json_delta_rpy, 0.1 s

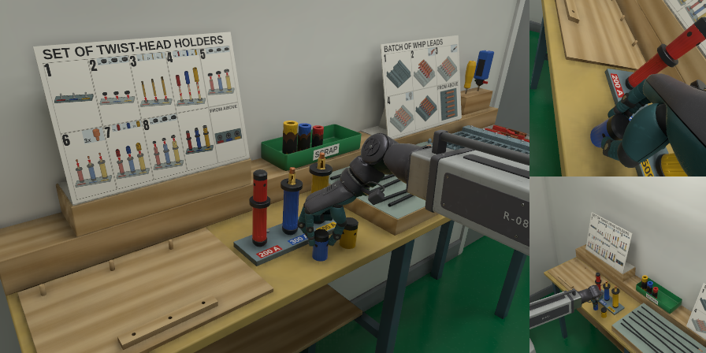R 619 -69 50, 0 0 -100, 80 60 0, 26, tips 15 24 122, 24 64 123, 6 66 122, -8 31 74, -17 31 66. Base. Camera 146 581 572, 64 -64 -43, -71 -71 1

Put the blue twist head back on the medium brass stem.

{"arm": {"position": {"x": 0.0, "y": -0.5, "z": 4.9}, "grip": 0.12, "little": {"little_x": 0.2, "little_y": -0.3, "little_z": -1.0}}}
